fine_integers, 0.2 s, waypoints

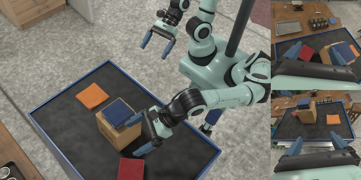R 324 -157 188, 81 13 -58, 16 -99 0, 94. L 663 80 201, 68 -38 -63, -47 -88 2, 94. Camera 917 350 956, -41 -43 -80, -72 69 0
32423,-15723,18780,-27127,-2221,-14079,9400,66345,7957,20119,25671,-6349,12189,9400

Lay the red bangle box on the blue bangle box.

32436,-15746,18777,-27133,-2211,-14074,9400,67348,11545,15983,23790,-8405,12419,9400
